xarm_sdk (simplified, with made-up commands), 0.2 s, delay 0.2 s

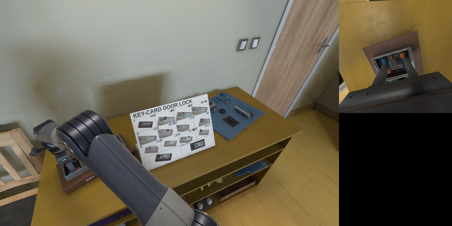R 612 254 77, 0 0 -100, 100 8 0, 46. Base. Camera 11 107 734, 64 -43 -64, -55 -83 0
arm.set_servo_cartesian([611.5, 253.6, 76.5, -179.7, 0.2, 94.6])
arm.set_gripper_position(352)
base.move(0.0, 0.0, 0.0)

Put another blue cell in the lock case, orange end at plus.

arm.set_servo_cartesian([610.3, 253.3, 80.0, -179.9, 0.0, 94.7])
arm.set_gripper_position(349)
base.move(0.0, -0.1, 0.0)
